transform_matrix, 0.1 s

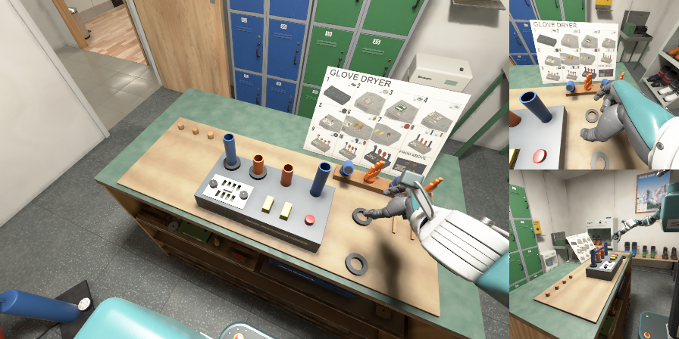R 483 -131 194, 23 47 -85, 90 -43 1, 45, tips 15 5 124, 15 88 125, 6 43 74, -10 41 66, -21 40 60. Base. Camera 121 25 663, 56 25 -79, 40 -92 0
matrix: 0.363 0.902 0.235 0.483 0.769 -0.432 0.471 -0.131 0.526 0.010 -0.851 0.194; gripper: 0.045; thumb: 0.015 0.005 0.124; index: 0.015 0.088 0.125; middle: 0.006 0.043 0.074; ring: -0.010 0.041 0.066; little: -0.021 0.040 0.060
base: 0.000 0.000 0.000

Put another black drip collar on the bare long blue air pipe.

matrix: 0.152 0.983 0.104 0.451 0.836 -0.184 0.516 -0.139 0.527 0.009 -0.850 0.161; gripper: 0.046; thumb: 0.015 0.006 0.124; middle: 0.006 0.044 0.074; little: -0.022 0.040 0.059
